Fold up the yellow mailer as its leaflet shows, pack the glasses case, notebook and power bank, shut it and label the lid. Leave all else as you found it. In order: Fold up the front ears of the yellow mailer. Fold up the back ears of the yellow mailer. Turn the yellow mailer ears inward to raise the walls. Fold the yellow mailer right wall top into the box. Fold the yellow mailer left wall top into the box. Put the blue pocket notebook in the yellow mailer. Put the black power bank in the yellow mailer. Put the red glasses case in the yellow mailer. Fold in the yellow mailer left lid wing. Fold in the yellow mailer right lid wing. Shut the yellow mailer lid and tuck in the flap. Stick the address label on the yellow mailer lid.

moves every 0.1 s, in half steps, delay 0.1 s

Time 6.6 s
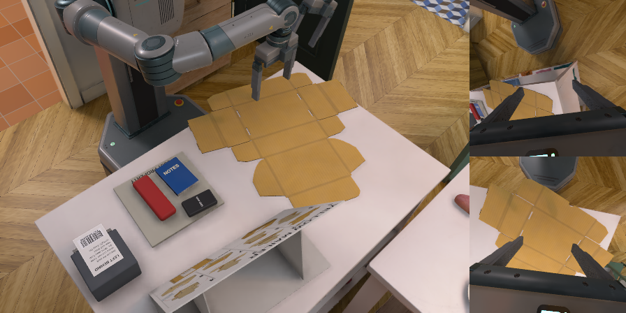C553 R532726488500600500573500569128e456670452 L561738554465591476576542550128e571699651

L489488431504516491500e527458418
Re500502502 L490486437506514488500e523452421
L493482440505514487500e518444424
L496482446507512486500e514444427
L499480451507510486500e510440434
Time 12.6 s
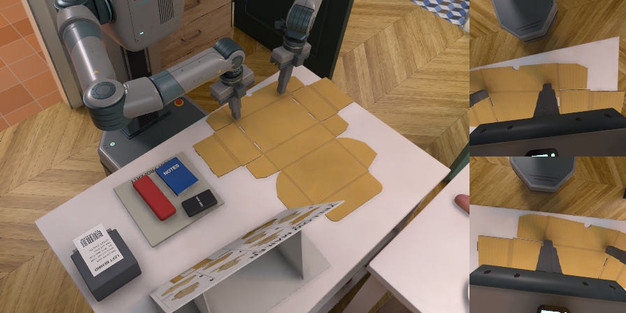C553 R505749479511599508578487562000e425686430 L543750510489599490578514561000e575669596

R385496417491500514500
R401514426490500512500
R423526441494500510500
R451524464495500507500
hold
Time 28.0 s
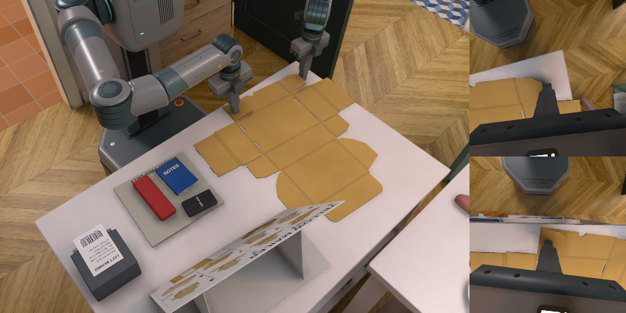C553 R505753487512599508581486557000e429687432 L564754528499600499582501557000e576671612

L488474492497500505500
L486456491495500507500
L481444488494500510500
L473436481492500510500
L461436474490500510500e495476495
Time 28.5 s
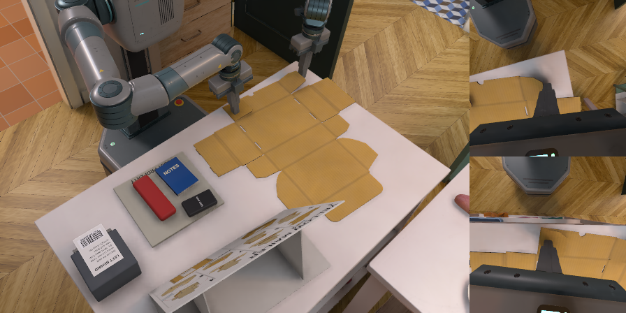C553 R505753487512599508581486557000e429687432 L563749527496600498582504557000e576669612

L447452463492500510500
L430470452492500510500
L420498444
L415522441497500505500
L425544449e497508431
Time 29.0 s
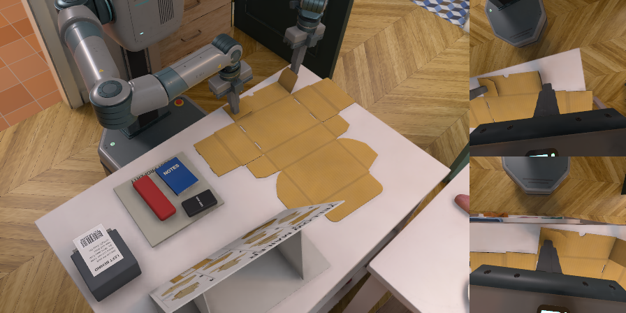C553 R505753487512599508581486556000e429687432 L553741520490599493582513556000e575666608

L440556460
L459560474
L477554487
L488536494
hold
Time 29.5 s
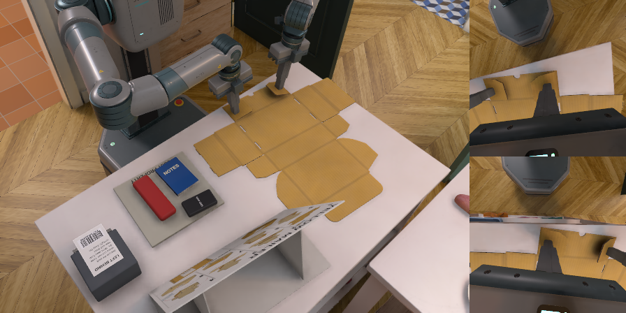C553 R505753487512599508581485556000e429687432 L542751513489599492581514556000e575669597

hold
L498506500
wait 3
R498502500 L498504500
R494488499 L503490503
R488472494 L508472506
R474454483498500502500 L522454518
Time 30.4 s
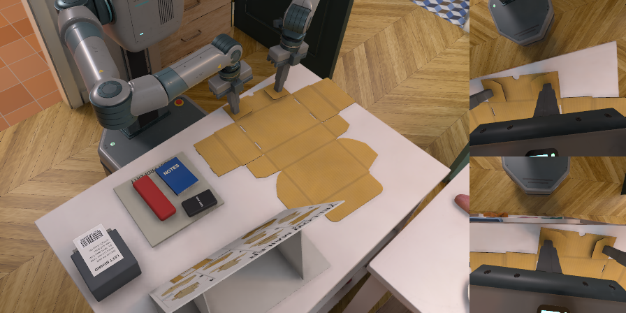C553 R505753487512599508581486556000e429687432 L542752512489599492581514556000e575669597

R459444474497500503500 L535442527502500498500
R445448463497500505500 L550448540503500495500
R442460452497500505500 L562462539505500495500e501486539
R475476428 L576478508505500495500e500494510
R519490403 L588492470505500495500e497498470
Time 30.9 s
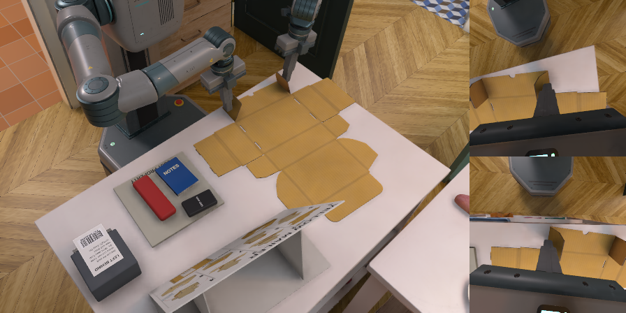C553 R498744482510599507581488557000e422682429 L549744517490599493582512556000e575666604

R563500389500500500500 L597500439503500495500e496506437
R591508387 L602506424503500493500e495512421
R605510394502500498500 L603508421503500493500e491514416
R615512402 L603506421503500493500e488516408
R620512405499500496500 L603506421503500493500e484520403
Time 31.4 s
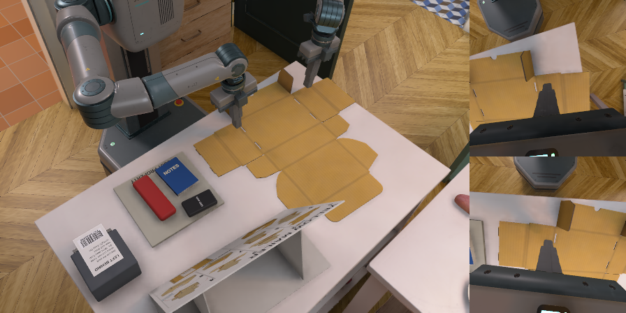C553 R509744462509599507582488557000e422683429 L567744508493600496582508557000e574667595

R621516407499500496500 L603508419e479520398
R614530415 L603508419503500493500
R598542427499500496500 L601512422503500493500
R567538450 L589526429502500491500
L573544443
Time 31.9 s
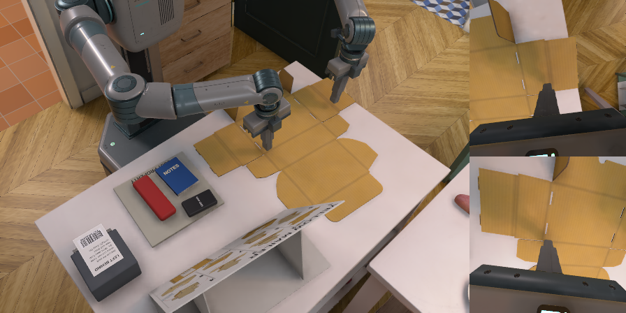C553 R531748445510599509581487557000e439686437 L588746492495600498582505557000e570671576

R514508491 L547540463
hold
L508510492
hold
hold
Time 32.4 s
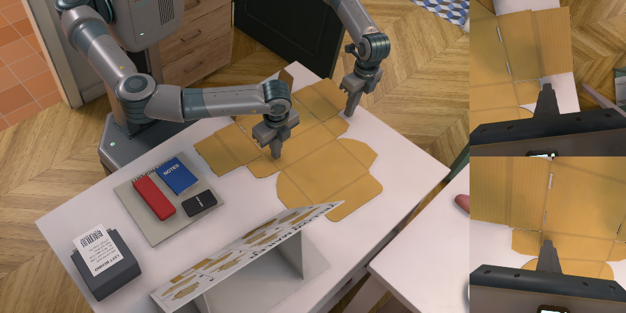C553 R536751441511599508581486557000e443688439 L598752485498600499582503557000e567677565

hold
R500510500500502498500 L501508496
R502520500 L502514491500502500500
R502520500500504500500 L495514487
R502512500500502500500 L484510485
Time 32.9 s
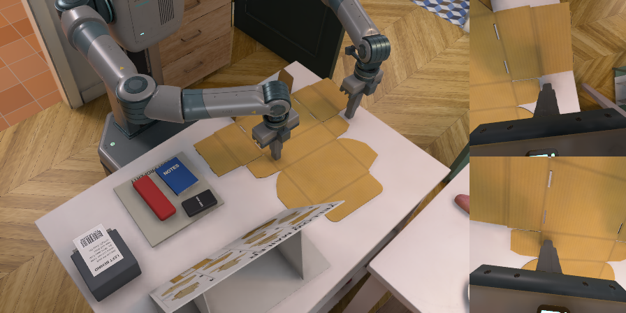C553 R536753441512599508582486556000e443690439 L598754483498600499583502556000e566679563

L483502487
L486496491
L490486494
L493474497498500502500
L490456494495500505500
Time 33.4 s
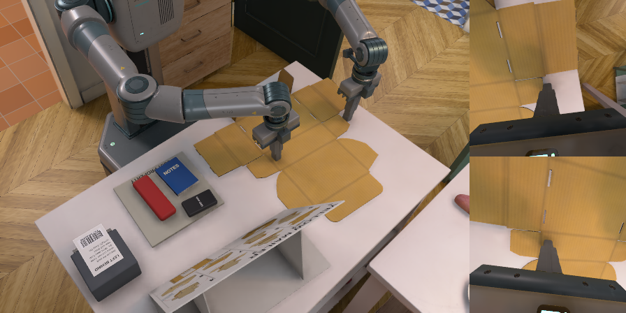C553 R536753441511599508582486556000e443690439 L596753482498600499583502556000e565679561

L484444491494500510500e492478494
L474436483492500512500
L459436474492500512500
L440450460492502512500
L423472448492502510500
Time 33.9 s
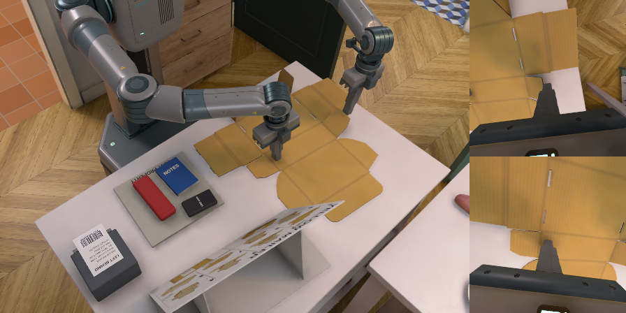C553 R536753441511599507582487555000e443690439 L593743480493600495582509556000e565674562

L411502440494502508500
L411522440
L425542451e483522463
L440556462e485524469
L460560476
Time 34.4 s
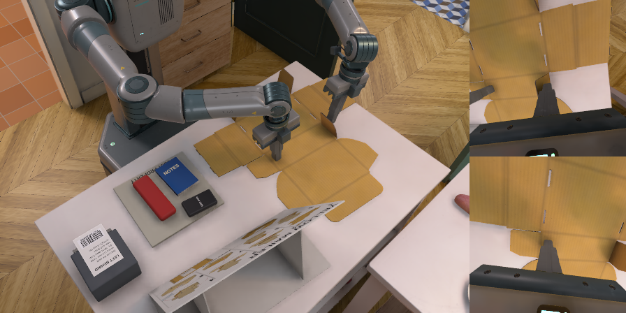C553 R536753441511599508582486555000e443690439 L578745469489599493582513555000e562675557

R498504500 L477554487
R498490500 L488536494
R491474496e498482498 L496520499
R459462474497500505500
R423460450494500510500
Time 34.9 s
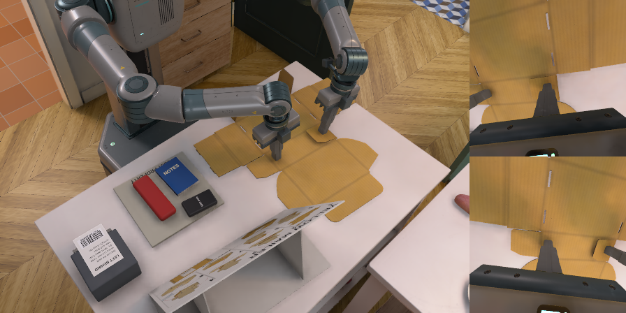C553 R536752441511599508582486556000e443689439 L574752467488599492582514555000e561678555

R394474430490500512500
R384492422491500514500
R398512431492500512500e433498466
R420528446494500512500
R452534470
